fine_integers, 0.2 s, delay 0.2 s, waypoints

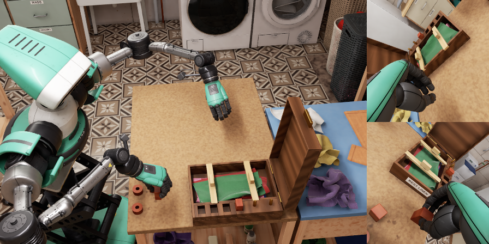R 448 -134 114, 1 -1 -100, 96 29 1, 17, tips 16 31 124, 20 63 125, 3 62 126, -13 57 122, -27 59 109. L 608 213 142, 25 2 -97, -29 96 -6, 4, tips 15 -38 125, 21 -56 125, 4 -56 125, -12 -57 121, -27 -59 109. Base. Camera 716 -871 1171, -16 70 -70, 98 18 -4
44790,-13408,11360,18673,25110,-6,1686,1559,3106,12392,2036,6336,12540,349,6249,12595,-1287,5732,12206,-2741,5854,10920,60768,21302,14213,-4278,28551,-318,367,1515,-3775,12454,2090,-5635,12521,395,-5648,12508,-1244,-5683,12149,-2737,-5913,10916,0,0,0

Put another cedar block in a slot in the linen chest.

52285,-13919,12812,18662,25116,2,306,1656,4690,11899,2036,5336,12240,389,5685,12353,-1288,5727,12208,-2736,5945,10922,60800,21295,14193,-4280,28557,-321,389,1524,-3744,12463,2116,-5671,12503,396,-5665,12516,-1245,-5677,12151,-2731,-5955,10915,2,-9,2
